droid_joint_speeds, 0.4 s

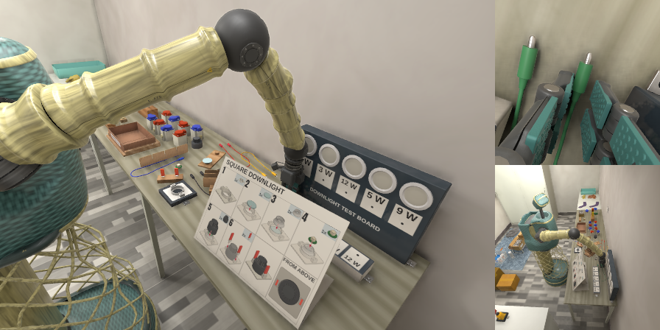R joints 117 18 13 85 -30 -32 -88, 847 -282 21, 7 6 -100, 97 22 8, 20. Torso joints 680. Base. Camera 203 -853 685, 51 68 -53, 81 -58 4

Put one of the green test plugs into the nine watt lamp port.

[0.02, 0.01, -0.01, 0.03, -0.01, 0.04, 0.01, 1.00, 0.000, 0.000, 0.000, 0.000]
